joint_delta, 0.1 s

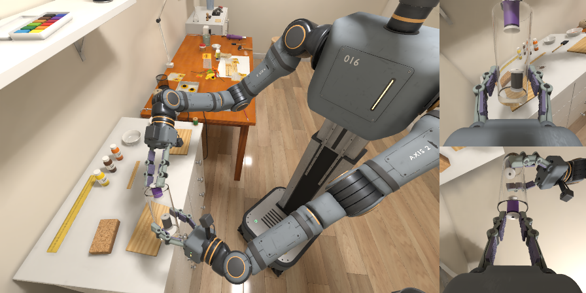R joints 19 29 97 71 -67 -20, 630 -209 293, 61 65 -47, -56 76 33, 26. L joints 41 -14 31 83 -58 54, 655 -144 187, 33 -94 -9, -90 -28 -34, 60. Torso joints 821. Camera 687 118 743, -44 -51 -74, -77 64 2

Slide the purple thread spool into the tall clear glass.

R500499500499500500535 L499500503500499501490
